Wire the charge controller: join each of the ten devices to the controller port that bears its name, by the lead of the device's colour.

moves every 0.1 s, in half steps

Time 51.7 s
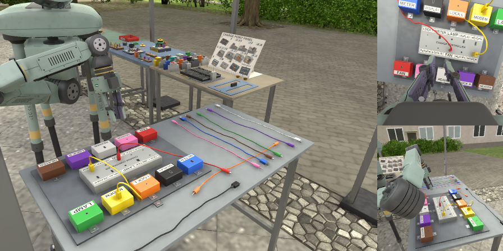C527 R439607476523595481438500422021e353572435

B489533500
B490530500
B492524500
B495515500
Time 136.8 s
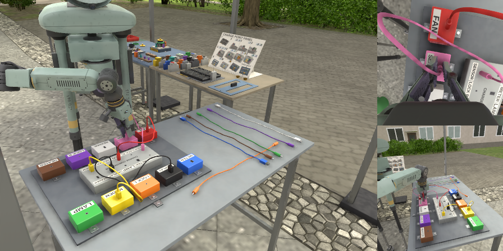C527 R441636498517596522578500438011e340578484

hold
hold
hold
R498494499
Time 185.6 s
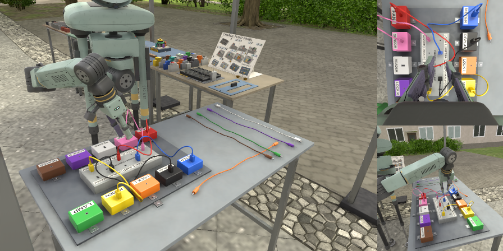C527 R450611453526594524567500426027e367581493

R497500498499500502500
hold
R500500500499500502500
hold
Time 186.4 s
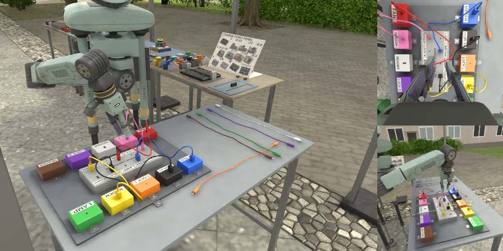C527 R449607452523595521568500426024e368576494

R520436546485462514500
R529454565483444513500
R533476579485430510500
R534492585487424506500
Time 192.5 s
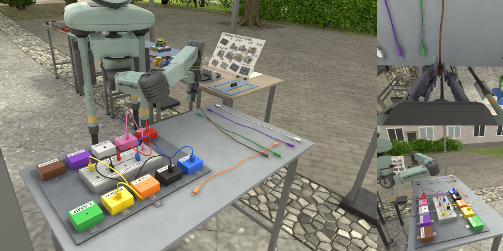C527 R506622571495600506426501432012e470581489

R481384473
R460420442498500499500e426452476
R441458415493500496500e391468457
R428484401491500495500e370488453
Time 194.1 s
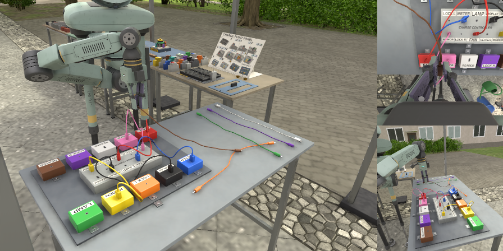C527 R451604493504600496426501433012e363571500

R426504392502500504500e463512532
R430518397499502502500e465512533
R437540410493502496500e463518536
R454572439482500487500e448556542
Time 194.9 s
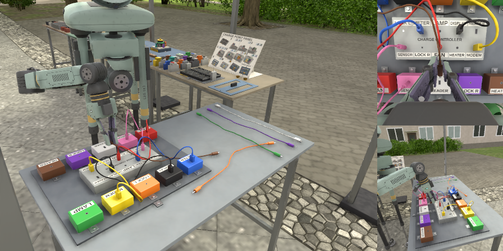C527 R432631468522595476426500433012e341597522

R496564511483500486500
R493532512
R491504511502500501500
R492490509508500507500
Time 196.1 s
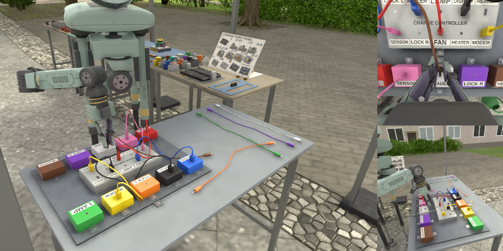C527 R428632474513598486426500433012e341593522

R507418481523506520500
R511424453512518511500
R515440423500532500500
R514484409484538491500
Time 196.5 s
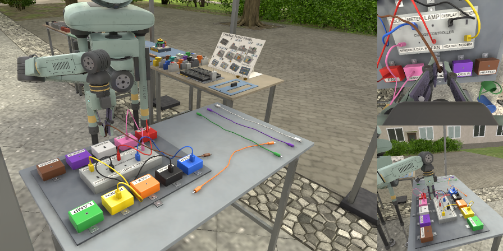C527 R430616464504600495418500443011e351578511

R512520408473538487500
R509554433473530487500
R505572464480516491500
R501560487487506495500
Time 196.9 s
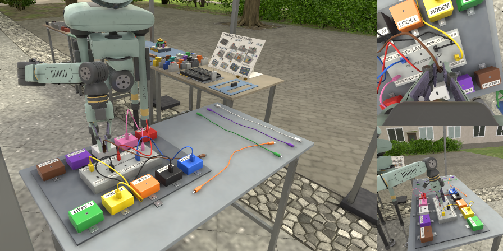C527 R432625450509597478408500462011e350583509

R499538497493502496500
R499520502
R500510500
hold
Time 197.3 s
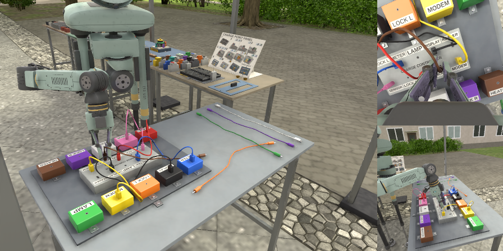C527 R432631449510596475407500463011e349587511

R500502500
hold
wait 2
R499502502498500499500
R499504502494500499500
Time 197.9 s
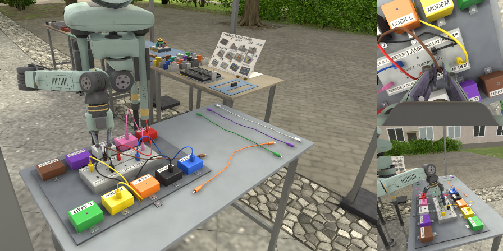C527 R432631450511596474407500463011e348587511

R499506502492500498500
R499508502490500497500
R501508503491500495500
R499508502493500496500
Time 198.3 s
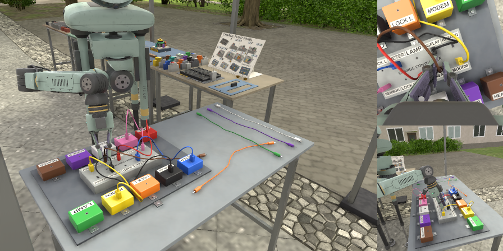C527 R431633450513594468407500463011e346589514

R499508502
R499510502498500499500
R500510500
R500512500
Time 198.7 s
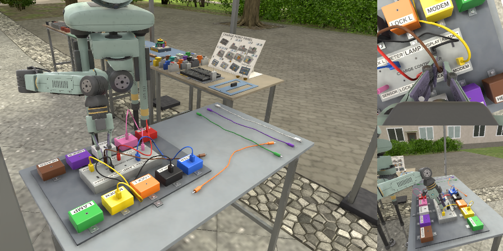C527 R431635450514593466407500463011e345591515

R500514500
R500516500
R500518500
R500520500
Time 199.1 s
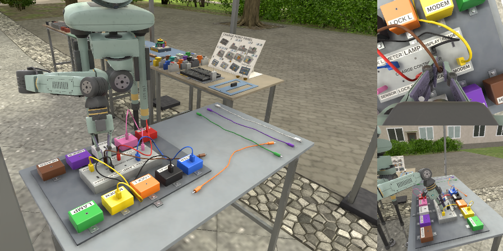C527 R431636450514593466407500463011e345592515

R500520500
R500518500
R500522500
R500524500
R501502498500500500500
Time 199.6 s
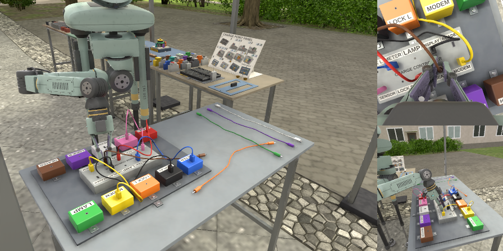C527 R431636450514593465407500463011e345592515

R500502500502500501500
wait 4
R500500500
hold
hold
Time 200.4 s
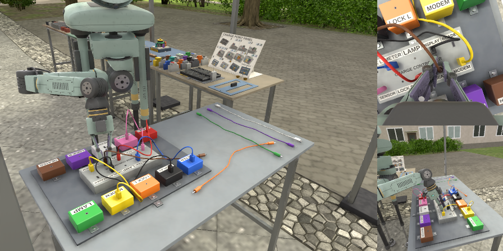C527 R431636450514593466407500463011e345592515

R500498500502500501510
hold
R500500500500500500500
hold
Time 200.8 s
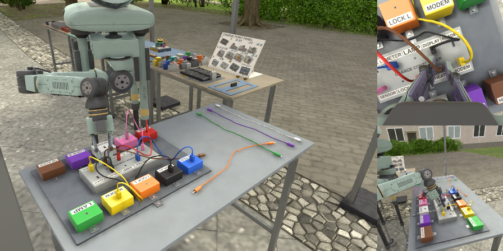C527 R431636450513593466407500463021e345591515

R500492504
R497476510
R491456520
R485436533
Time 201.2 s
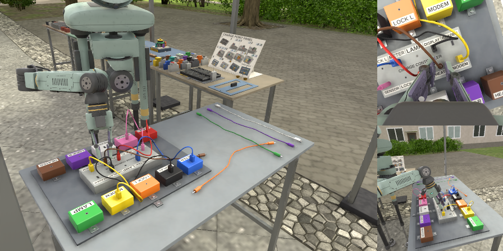C527 R430631452514593466407500463022e344589517

R482420547
R480418555503500502500
R483410546513502505500
R493398524526502511500
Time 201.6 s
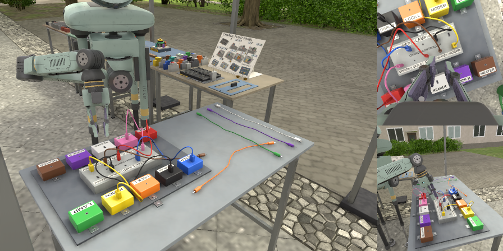C527 R426613463512594469407500464022e343580523

R524402511533512510503
R563426511533528510500
R593466515527542506500
R609502519519552504500e587458426
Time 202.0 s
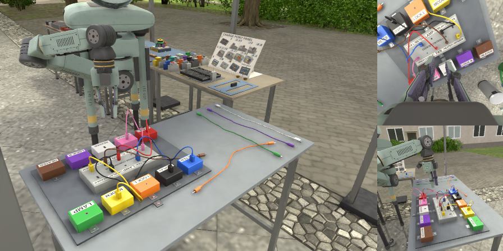C527 R438598466502599490402500481025e359561511

R610522522511554502500e581496420
R613524521509556501500e584502424
R611518520508556498500e584508431
R613510524507556495500e587502442
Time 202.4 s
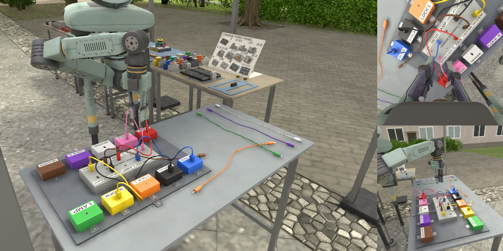C527 R462602470499600498403499523025e377560495

R613504524507556495500e590506448
R611496525507556495500e593512452
R612488526508556493500e593510459
R614480527507556492500e591504470
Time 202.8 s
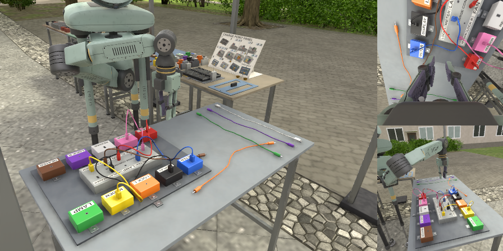C527 R486601476502600504420499560025e398561485

R611480525505554491500e591502479
R611482525504554493500e588496488
R597510524501548494500e578514485
R572558519498536499500e557532482
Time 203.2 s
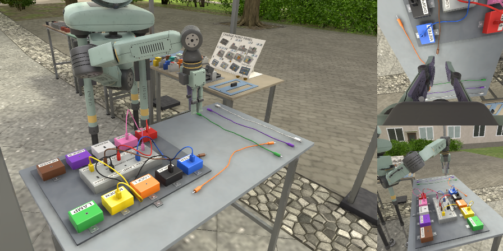C527 R509599481508600505449499586025e417562481

R542600508496522502500
R517618503497508505500
R502618501496500507500
R498618499496500507500
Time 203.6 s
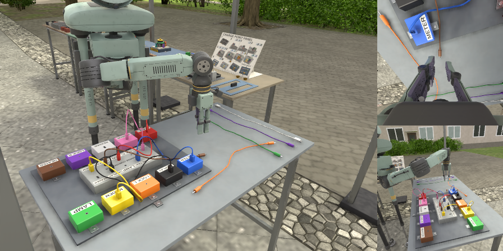C527 R515623483503600502457499590025e423571477

R498592499497500505500
R500560500498500503500
R500532500
R500514500
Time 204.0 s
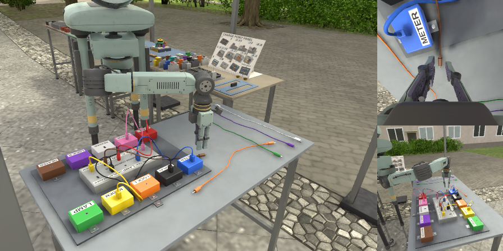C527 R515638483500600501458500591025e425576475

R500504500
R500502500499500502500
hold
hold
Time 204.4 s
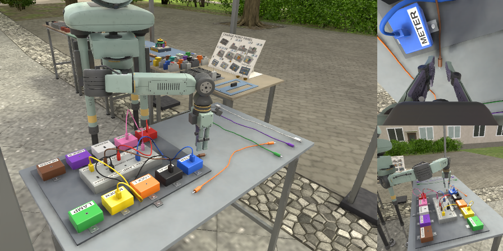C527 R515638483500600500457500590025e425576475

R498498499
hold
hold
hold
hold
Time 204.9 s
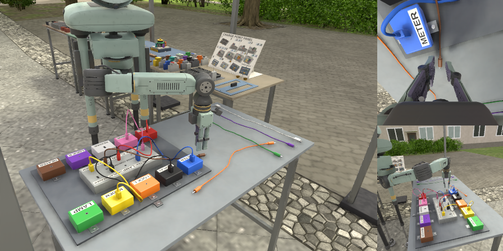C527 R515638483500600500458500591025e425576475

R498510499500490500500
R497522501500480500500
R499538502500474500500
R499546502500474500500
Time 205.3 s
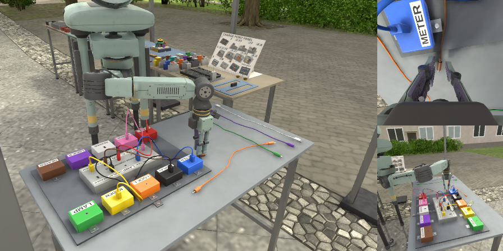C527 R514644483499600500445499583025e425579475

R500540500500482500500
R500528500
R500516500
R500508500500500500485
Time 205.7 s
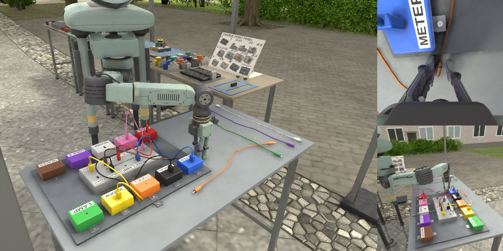C527 R514649483499600500440500580025e425583474

hold
hold
hold
hold
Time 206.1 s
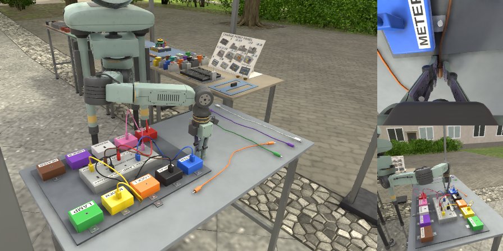C527 R514650483499600500440499580012e425583474

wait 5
R502500501
hold
hold
hold
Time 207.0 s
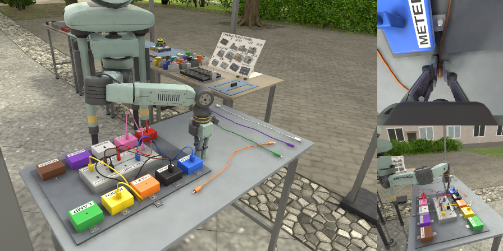C527 R515650483499600500440500580012e425583474

R500484500
R500464500
R500430500
R500402500
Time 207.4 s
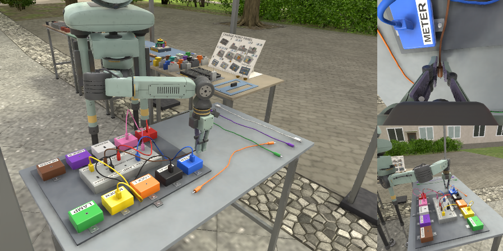C527 R515638483500600500440500580012e425579475

R500382500
R497380501
R486382496500492500500
R469390494500480500500
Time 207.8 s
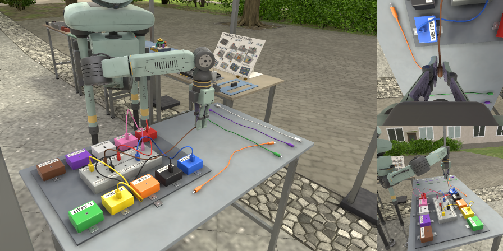C527 R512613482500600500437500577012e424567478

R437424489500460500500
R406460483500444500500
R389488480499434502500
R386498481499430502500
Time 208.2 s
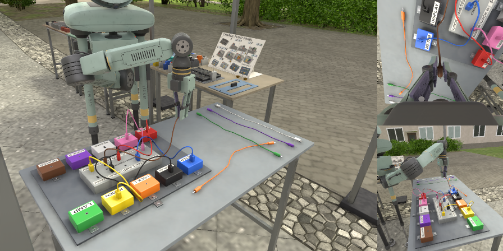C527 R492604479501600499410501544012e408567479

R388502482498428503500e398518517
R388502482498430503500e392498535
R387502483496430502500e391496545
R384502484495430501500e389498556
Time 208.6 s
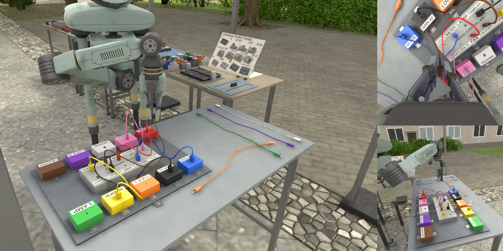C527 R468604475501600496400501494012e385570486

R386502485493430500500e391504564
R387502488491430499500e393516570
R390516487489432496500e392530579
R400534489485438494500e398558577
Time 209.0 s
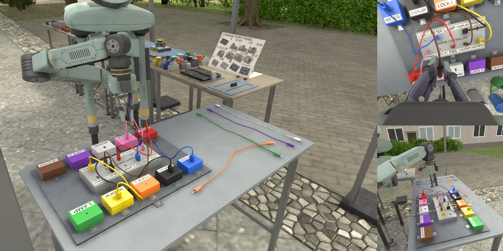C527 R444607472507599490416501446012e361573501

R430568494479456488500
R462600499477476484500
R484614500478492483500
R494610503479498481500
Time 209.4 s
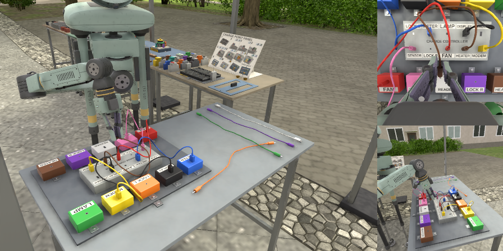C527 R437628472522595476426500433012e344597515

R496586507481500485500
R494562510487500490500
R491528511
R490504510503500502500
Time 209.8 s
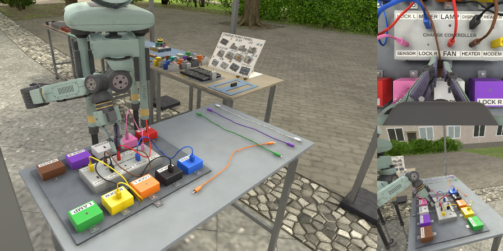C527 R435639474528591469426500433012e339612526

R490490510509500508500
R492484509511500509500
R489484512512500511500
R488488514514500512500
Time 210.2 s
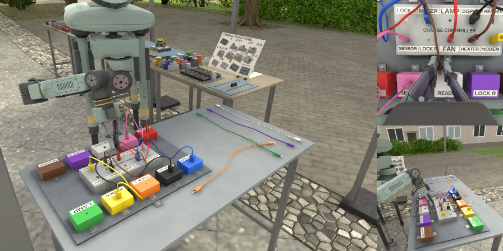C527 R433636476522595476426500433012e340607524

R488492514514500512500
R489490512511502509490
R493478508509502508500
R498460503509500508500
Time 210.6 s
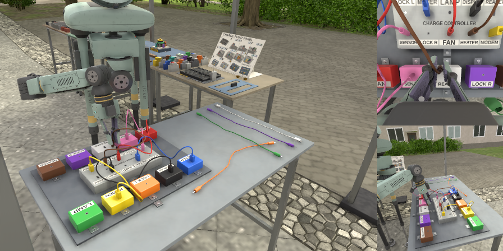C527 R431632478515597483426500433012e341601521

R500430496510500510500
R496406491512502511500
R473408475513514510500e515408497
R444424456511526509500e504410525
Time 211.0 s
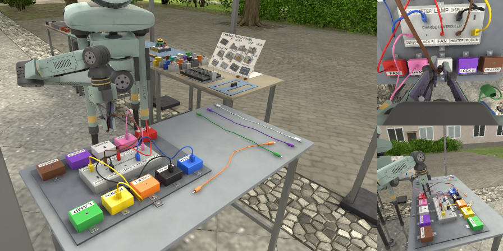C527 R428614474507599491421500438011e346584516

R419456440507536504500e491446539
R404484431502542501500
R398498429497544501500
R399502430497544501500
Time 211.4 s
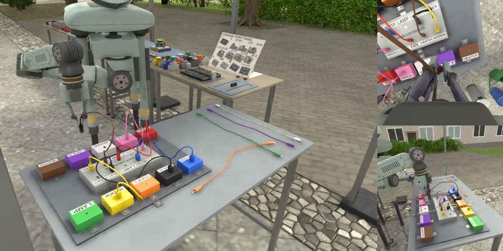C527 R407610460504600492406501465011e343578523

R400504433497544501500
R404510435496544502500
R415536444490544501500
R431564455483544502500
